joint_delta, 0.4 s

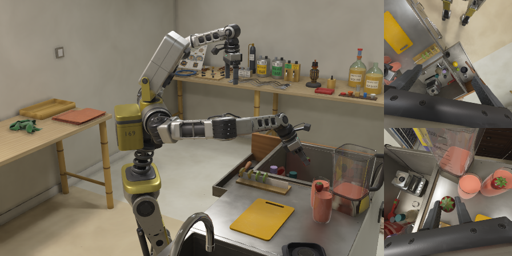R joints 110 48 -116 80 -103 58 55, 626 -348 181, 54 -16 -82, -29 -96 -1, 31. L joints 150 -9 -128 47 -18 106 -136, 403 -24 467, 0 0 -100, 0 100 0, 110. Torso joints 475. Base. Camera -178 -1889 956, 19 92 -35, 98 -21 -2

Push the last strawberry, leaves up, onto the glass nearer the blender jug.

R451496546334614445221499 L500500500501500500500500
